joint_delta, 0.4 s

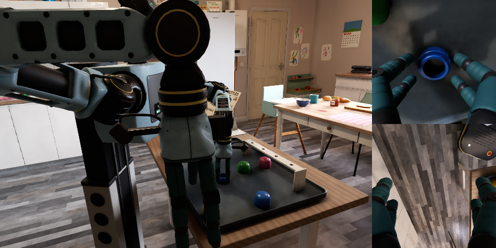R joints 46 124 -39 123 -64 88 80, 292 -450 293, 0 0 -100, -34 94 0, 112, tips 19 -66 131, 19 66 131, -19 66 131, -19 -66 131. L joints 68 38 -96 123 -116 83 -2, 325 82 40, -1 0 -100, 1 -100 0, 54, tips 19 35 131, 19 -35 131, -19 -35 131, -19 35 131. Torso joints 733. Base. Camera 348 -717 492, -19 94 -29, 98 18 -5

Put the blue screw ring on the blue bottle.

Rt500500500i500500500m500500500r500500500 L483495485480476480495501i500500500m500500500r500501500 B500500500
